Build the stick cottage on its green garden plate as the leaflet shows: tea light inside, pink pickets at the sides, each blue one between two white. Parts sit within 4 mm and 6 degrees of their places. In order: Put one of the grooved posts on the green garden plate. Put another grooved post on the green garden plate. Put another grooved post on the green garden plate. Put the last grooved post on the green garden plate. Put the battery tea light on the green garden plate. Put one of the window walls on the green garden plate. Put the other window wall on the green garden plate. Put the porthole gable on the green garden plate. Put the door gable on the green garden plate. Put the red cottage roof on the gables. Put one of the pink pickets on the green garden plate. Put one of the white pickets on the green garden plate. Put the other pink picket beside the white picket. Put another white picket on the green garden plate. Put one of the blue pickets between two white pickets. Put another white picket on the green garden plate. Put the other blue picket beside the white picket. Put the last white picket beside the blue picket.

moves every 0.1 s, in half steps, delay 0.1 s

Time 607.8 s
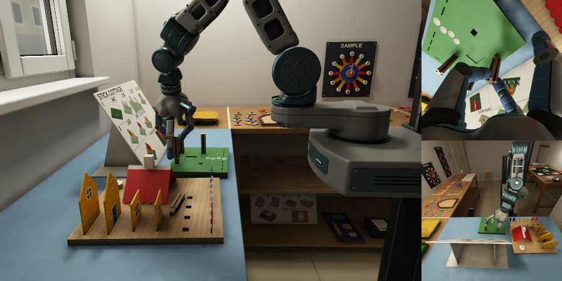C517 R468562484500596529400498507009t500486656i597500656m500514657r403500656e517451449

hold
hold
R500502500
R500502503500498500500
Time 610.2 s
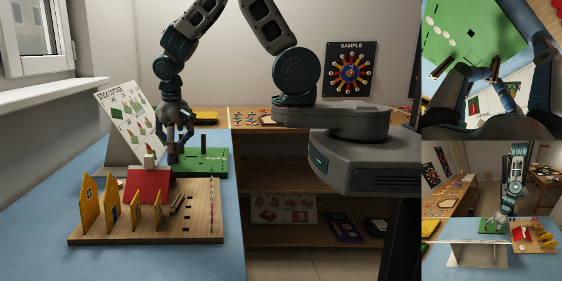C517 R468567484500596529400498506010t500486656i597500656m500515657r403500656e514452450

Rt500496500m500505500
hold
Ri503500498r497500498
Rt500498500i514500492m500502500r486500492
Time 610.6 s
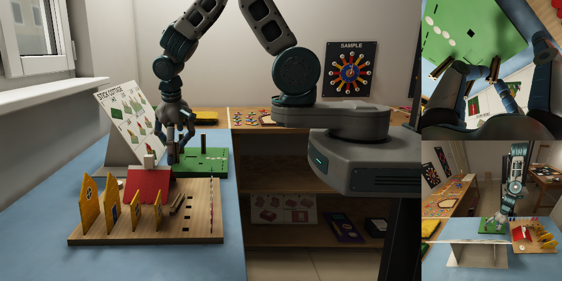C517 R467567484500596529400498506019t500482656i597500656m500519657r403500656e514452450

R500498500t500497501i518500489r482500489
R501488501i518500489m500502501r482500489
R500476500i512500492r485500489
R502462486497500500500i510500493
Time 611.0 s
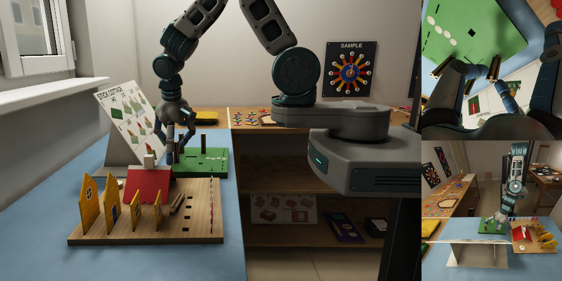C517 R468566484500596529400498506023t500479657i613500647m500521657r387500647e515452450

R504456466496500499500t500498500i507500494m500502500r493500494
R508462443494500500500m500501500
R510474423493500499500
R509484409490500499500
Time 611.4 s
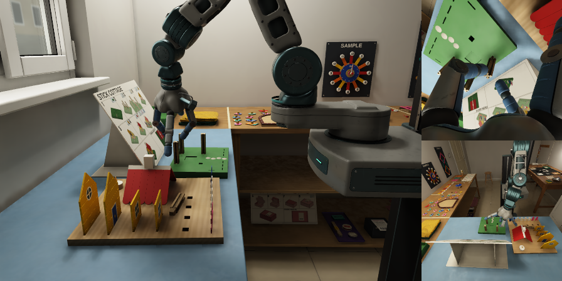C517 R469557475499597526400498506026t500477657i623500639m500523658r376500638e521448446

R510492402487500499500i501500499
R512500401487500499500
R512506401489500498500
R512510401489500498500
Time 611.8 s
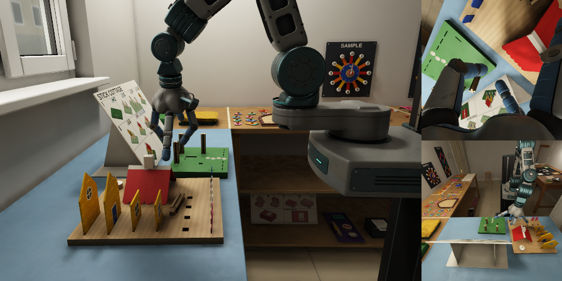C517 R470556457499598519400498506027t500477657i624500638m500523658r376500638e526446438

R514512403487500499500
R514518406486500501500
R516526407487500499500
R517538411489500501500
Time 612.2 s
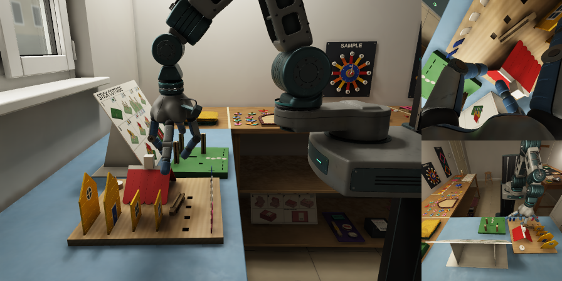C517 R474560433500600509400499507027t500477657i624500638m500523658r376500638e527446430

R516550415489500501500
R511556427490500499500
R502556438493500499500
R494542455494500500500
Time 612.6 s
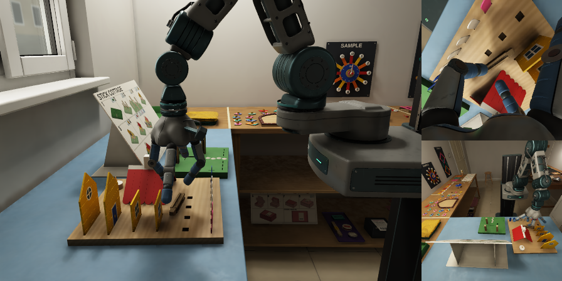C517 R476569417500600503400500507027t500477657i624500638m500523658r376500638e522448423

R494526473
R496512489497500500500
hold
hold
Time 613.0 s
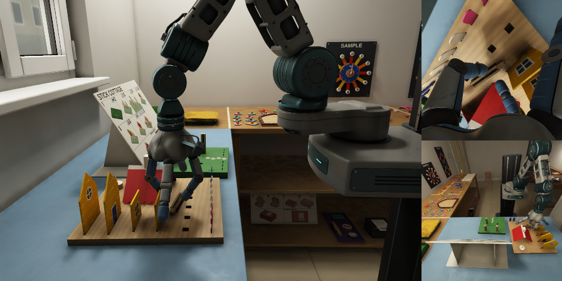C517 R475575410500600500400500507027t500477657i624500638m500523658r376500638e516452419

hold
hold
R499508501
R499516501500502500500
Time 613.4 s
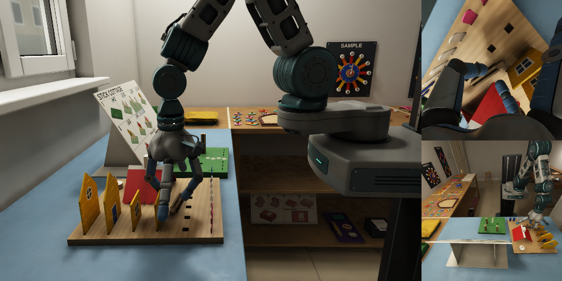C517 R475576410500600500400500507027t500477657i624500638m500523658r376500638e516452419

R500522500
R500524500
R500522500
R500518500
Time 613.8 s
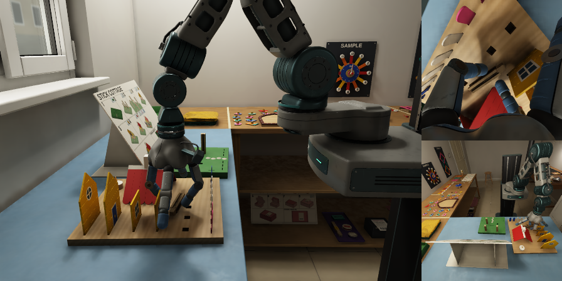C517 R475580410500600500400500508027t500477657i624500638m500523658r376500638e513454419

R500510500
hold
Rt500505500m500495500
hold
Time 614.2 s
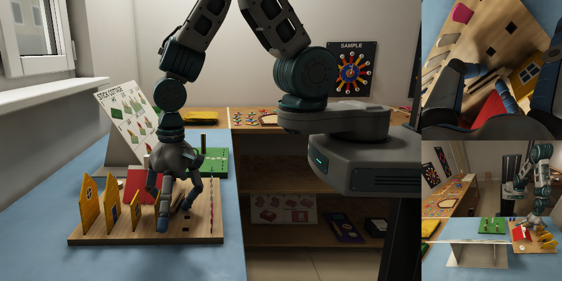C517 R475582410500600500400500508026t500477657i624500638m500522657r376500638e511455418

Rm500495500
Rt500505500m500495500
Rt500505500m500495500
Rt500505500m500495500
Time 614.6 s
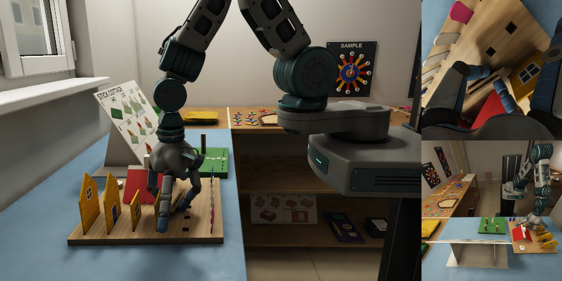C517 R475582410500600500400500508015t500483657i624500638m500517658r376500638e511455418

Rt500502499m500496498
Rt500506496i498500502m500489494r504500503
Rt500510494i494500505m500483490r507500506
Rt500511494i493500506m500482490
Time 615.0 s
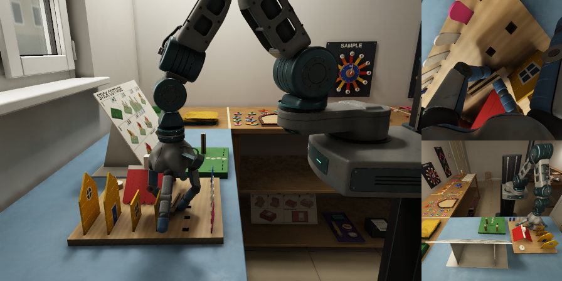C517 R475582410500600500400500508011t500485657i623500639m500515657r378500640e511455418

R500498500t500511494i493500506r507500505
R500486500i493500505r507500505
R500468500i493500505r507500505
R511444512500504500500i493500505r507500505
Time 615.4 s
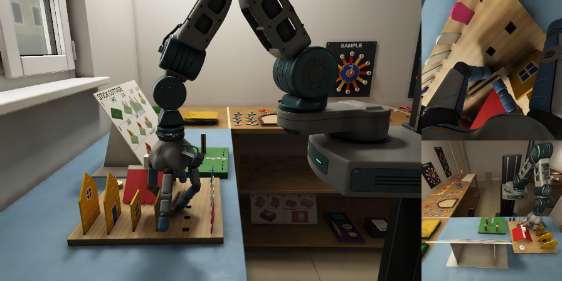C517 R475580410500600500400500508010t500485656i615500646m500515657r386500646e512454418

R519428530500510500500i493500505r507500505
R521428558500522500500i493500505r507500504
R518436580500530500500r507500504
R515446591500536500500t500510495i498500501r507500504
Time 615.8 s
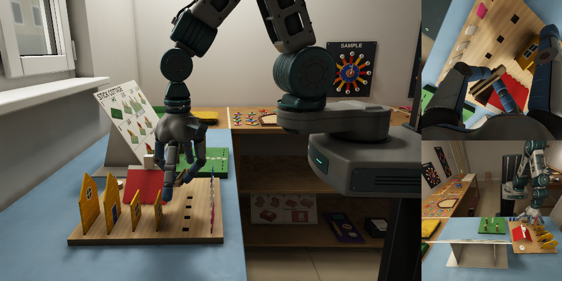C517 R479566419499600500402499519010t500485656i607500652m500515657r394500651e524447424

R514456593501538499500i502500499r507500504
R513466594500538497500
R511474593500538497500i500500499
R514480593500538500500i501500499
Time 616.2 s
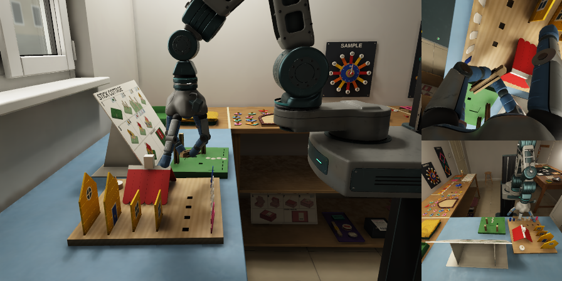C517 R482557439500600500411500545010t500485656i608500651m500515657r401500655e534443433

R516486594500538500500
R517492595501538499500i496500502r501500500
R517496595501538499500
R518498594500538500500
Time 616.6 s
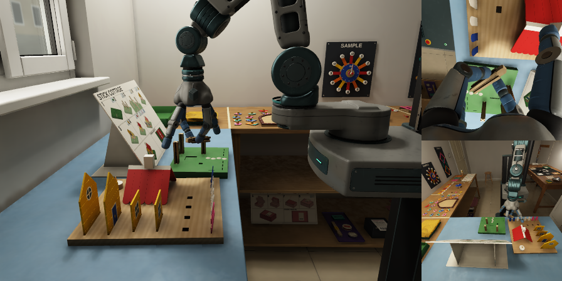C517 R485554457500600499425500566010t500485656i607500651m500515657r402500656e538443441

R518500594500538500500i495500502m500482490
R518502594503538500500
R518504594503536500500i495500502
R518504594500538500500
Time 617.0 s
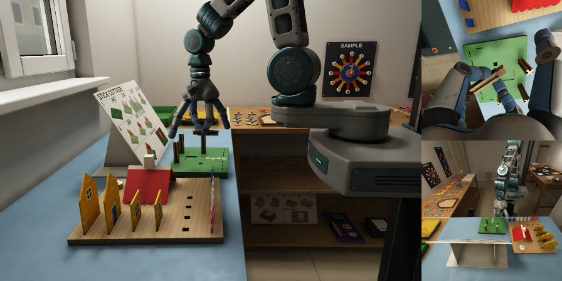C517 R490554479500600500449500586010t500485656i600500654m500515657r403500656e538443450

R520504595500538500500
R519504597501538501500
R518504594503538500500
R518504594501538499500
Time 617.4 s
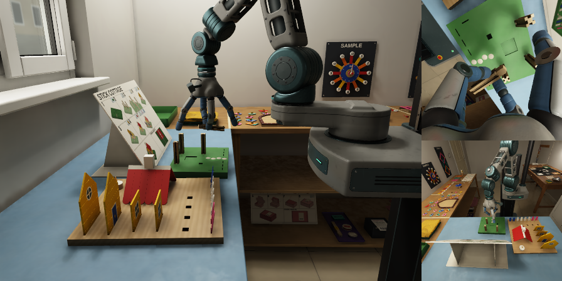C517 R494555500500600500476500597010t500485656i598500655m500515657r403500656e536444461

R520506595500538500500
R520506595501536501500
R520506595501536501500
R518506594501538501500
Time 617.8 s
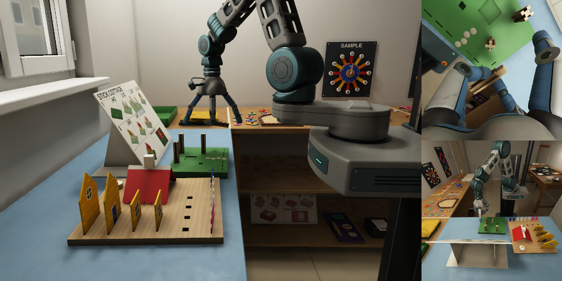C517 R498556520500600500503500600010t500485656i598500655m500515657r403500656e534447473

R518508594500538500500
R518510594500538500500
R518516594501538501500
R520522595503538500500
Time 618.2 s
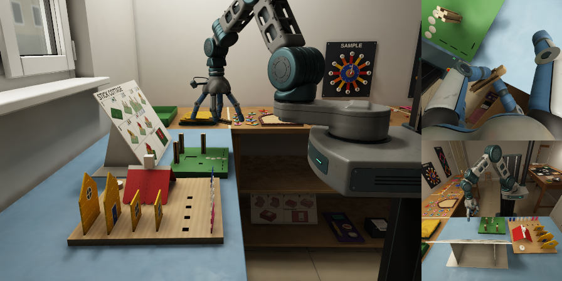C517 R503558540500600499532501595010t500485656i598500655m500515657r403500656e534453488

R520526595501536499500
R517536595501536501500
R518546594501538501500
R518554591501536501500
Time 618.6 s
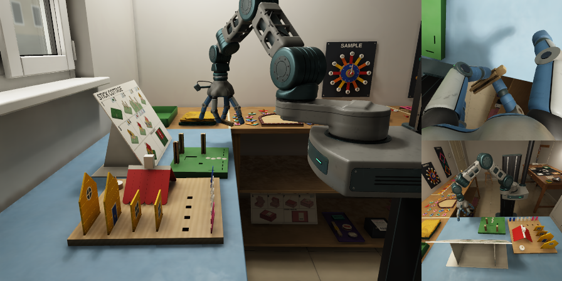C517 R506564558501600499554500584010t500485656i598500655m500515657r403500656e534462503

R517562587501534501500
R515566580501532501500
R513564570501528501500
R509550550503520500500
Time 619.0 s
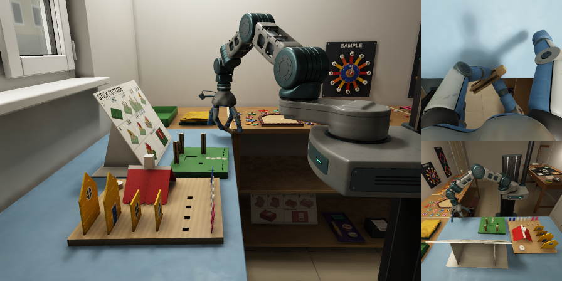C517 R511578579500600499576501565010t500485656i598500655m500515657r403500656e536478519

R505532531503512500500
R499514513
hold
R500500500501500501500
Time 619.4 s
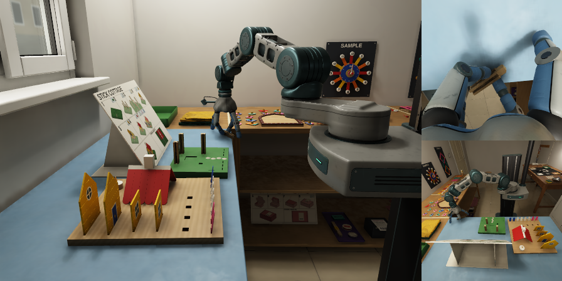C517 R512585585501600500581500559010t500485656i598500655m500515657r403500656e537488525

hold
hold
R497502500
R494504500
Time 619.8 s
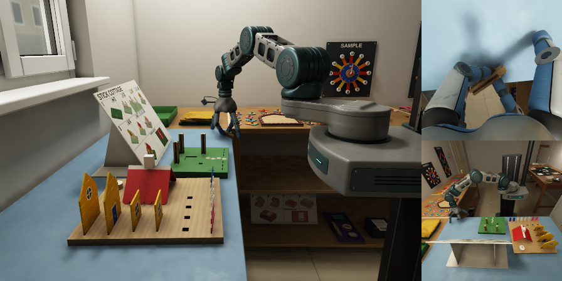C517 R512585585500600500581500559010t500485656i598500655m500515657r403500656e537488525

R496508499
R499512499
R500512500
R500510500
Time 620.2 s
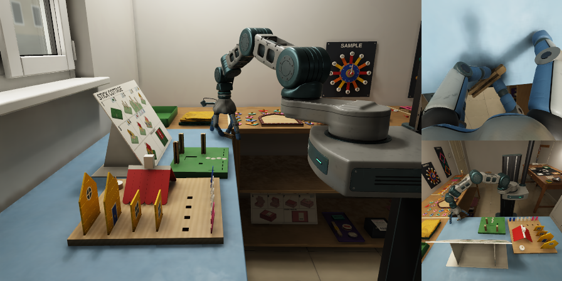C517 R511586585500600500581500559010t500485656i598500655m500514657r403500656e536489525

R500500500
hold
hold
hold
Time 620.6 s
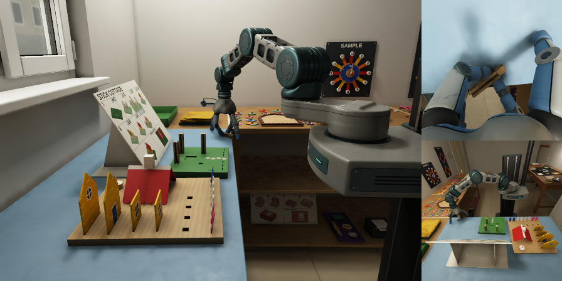C517 R511586585500600500581500559010t500485657i598500655m500515657r403500656e536489525

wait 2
Rt500505498m500491496
Rt500500499m500499500
Rt500498500m500502500
Rt500496500m500504500
Rt500494500i508500496m500508500r492500496
Rt500493500i514500492m500509500r485500492
Rt500494501i515500491m500509501r485500491
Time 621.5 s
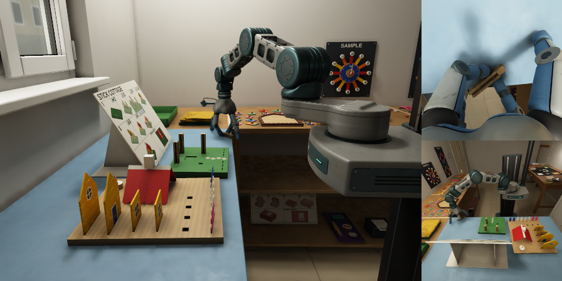C517 R511586585500600500581500559018t500481657i599500655m500518657r402500655e537489525

Rt500497501i514500491m500507501r486500490
R500494500i511500492r486500490
R500486500t500501500i511500491m500497499r489500491
R501476499503500503500t500507497i504500497m500488495r497500498
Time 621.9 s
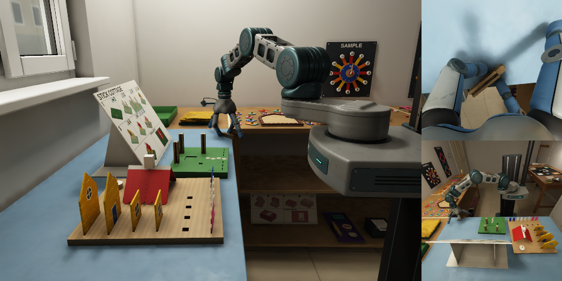C517 R511586585500600500581500559031t500476657i616500645m500526657r384500644e537489525

R504472496507500507500t500511495i497500503m500481492r506500505
R507476493515500510500t500501500i503500498m500499500r498500498
R508490488522500517500t500495503m500507504
R509500484527500521500
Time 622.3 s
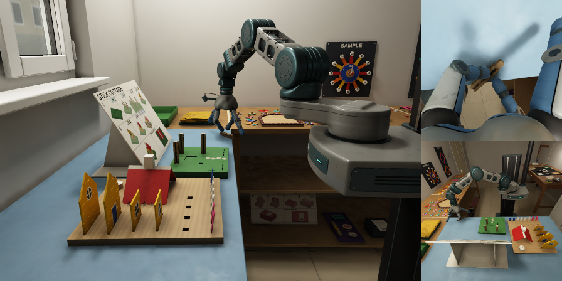C517 R512581584496600506581500559010t500484654i619500643m500513652r382500643e538481521

R510502482528500520500
R512502484528500520500i501500499
R512504484527500521500i501500499m500501500
R510504485527500521500
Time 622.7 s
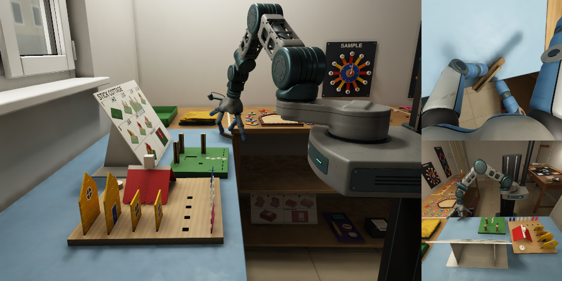C517 R514581581481595526581500559027t500477658i623500639m500523658r376500638e542471513

R510504485530500521500
R510504485530500521500
R510506485527502521500
R511506488527500521500
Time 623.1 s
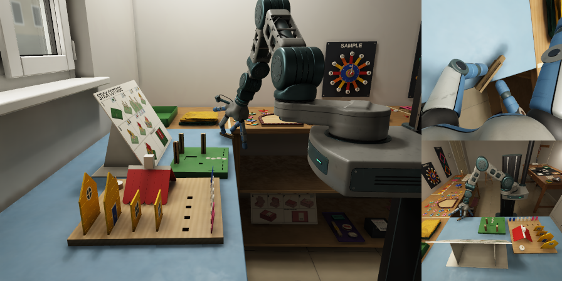C517 R516582578467583545581500559027t500477658i624500638m500524657r376500638e547468510

R509506487528500522500
R512506487528500522500
R510506485528500522500
R509506490528500520500
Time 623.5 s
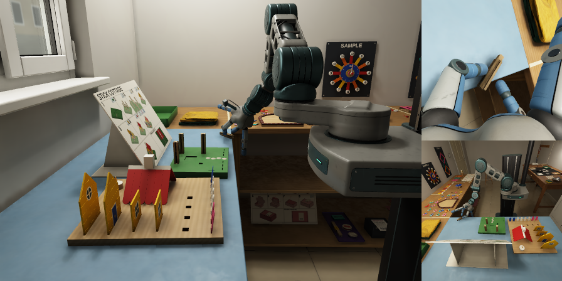C517 R517582576456566561581500559028t500477658i624500638m500524657r376500638e555473514

R509506492525502517500
R508504494518500513500
R504502496512500511500
hold
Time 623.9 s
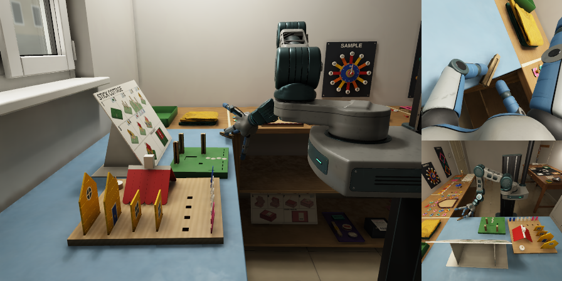C517 R519583574450549571582500557028t500477658i624500638m500524657r376500638e566486519

R499500499503498503500
hold
hold
hold
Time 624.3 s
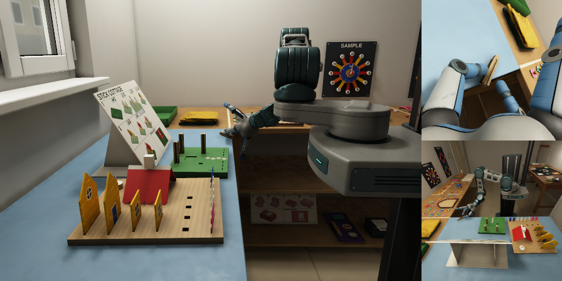C517 R519583574448546573581500558028t500477658i624500638m500524657r376500638e568490520

R501508499
R503516497500498500500
R503520497
R501518499
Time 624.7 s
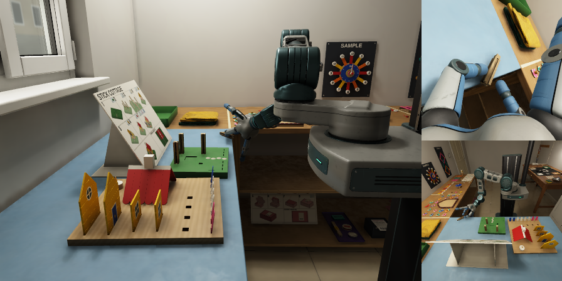C517 R520584573448546572581500559028t500477658i624500638m500524657r376500638e569492520

R499512499
hold
hold
Rt500506500m500495500
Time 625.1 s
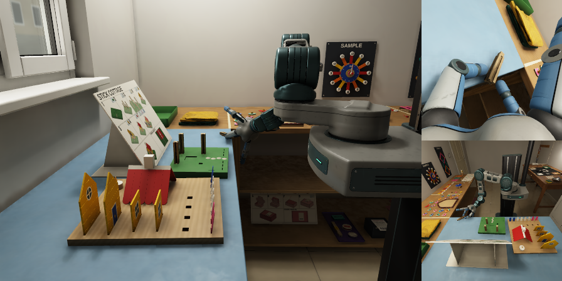C517 R520587573448545572581500559028t500477658i624500638m500524657r376500638e569495521

hold
Rt500506499m500495500
Rt500506499m500495500
Rt500506500m500495500
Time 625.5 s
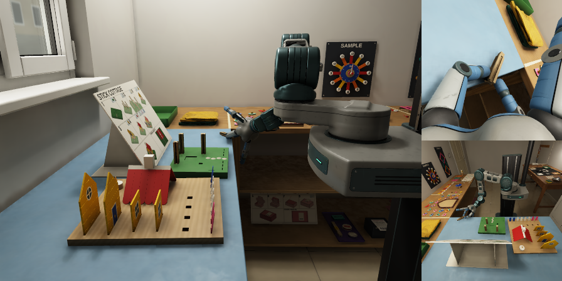C517 R519587573448546572581500559017t500483657i624500638m500519657r376500638e569495521

Rm500495500
Rt500503498m500493497r501500501
Rt500510493i497500503m500482489r506500505
Rt500516488i493500506m500472481r507500506
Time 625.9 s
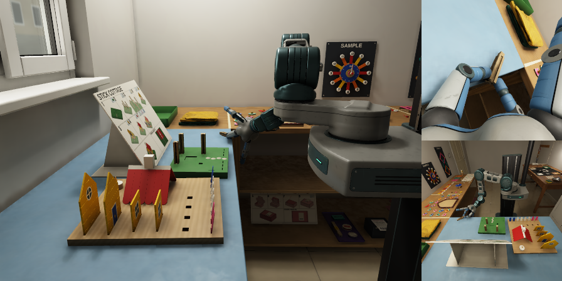C517 R520587573448545572581500559012t500486658i624500638m500517658r376500638e569494521

Rt500518488i493500506m500472481r507500506
R500498500i493500506r507500505
R500486500499500499500t500518490i493500505r507500505
R500474500496500496500i493500505r507500505
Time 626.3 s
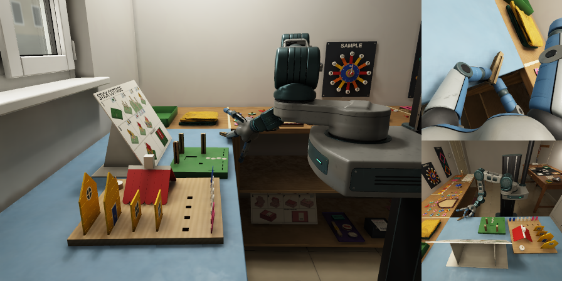C517 R520587573448546572581500559009t500487656i617500645m500515657r385500645e569494521

R501466501494500495500i493500505r507500505
R501468501494500498500i493500505r507500505
R500480500496500499500i493500505r507500504
Ri496500503r506500504
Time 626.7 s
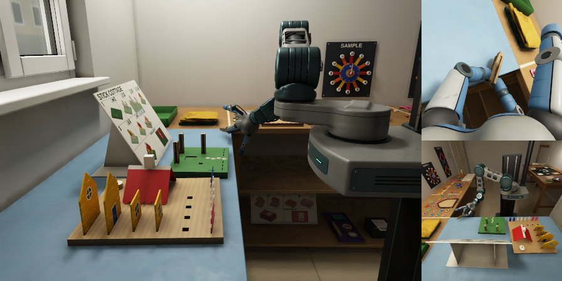C517 R520580573449550570581500559009t500487656i608500651m500515657r393500651e567484519

Ri499500500
Ri503500498r504500502
Rr501500500
R499494501497500497500
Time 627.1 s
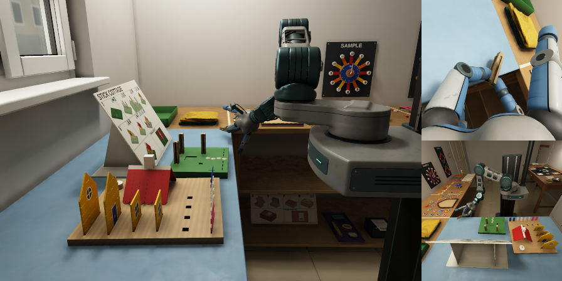C517 R520580573449550570581500559009t500487656i607500652m500515657r399500655e566483518

R499486501493500493500r501500500
R497474500487500488500i501500499r503500501
R497462500479500484500
R499456501475500480500r503500501
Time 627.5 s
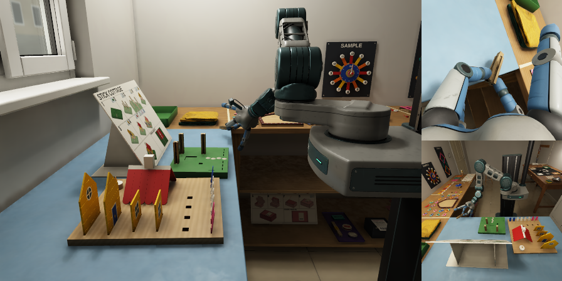C517 R519576573452558566581500559009t500487656i609500651m500515657r400500655e563475516

R499454501475498480500i498500501
R499454492476492482500
R501458477479484481500t500517490i496500502
R502466464483476483500i496500502
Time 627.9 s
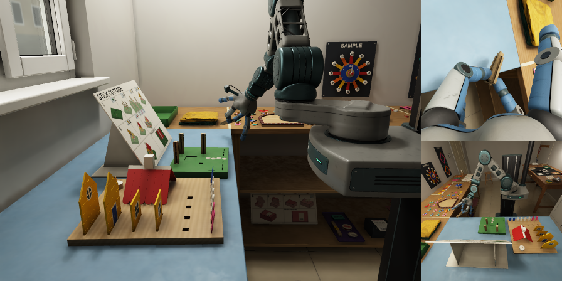C517 R519567572458574552578500562009t500487656i607500651m500515657r403500656e555459504

R500472455486468485500i496500502
R500476452488466487500i495500502
R500478452488464487500
R498482451489464488500i495500502
